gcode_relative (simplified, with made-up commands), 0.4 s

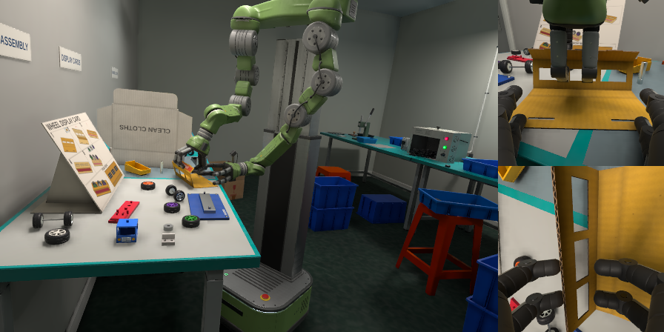R 452 -120 848, 44 -14 -89, -84 27 -46, 31, tips 19 -27 130, 18 21 128, -18 21 128, -18 -25 128. L 350 -98 826, 95 -30 -8, -30 -95 0, 126, tips 18 74 147, 18 -74 147, -18 -74 146, -18 74 146. Base. Camera 1220 815 1159, -76 -61 -22, -64 76 9

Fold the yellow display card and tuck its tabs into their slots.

T1 G91 G1 X-36.7 Y12.0 Z5.0 A0.8 B2.6 C0.0 S26.2
T1 M100 (thumb) 0.0 2.2 0.4
T1 M100 (index) 0.0 0.0 2.6
T1 M100 (middle) 0.0 0.0 1.6
T1 M100 (ring) 0.0 -0.7 1.8
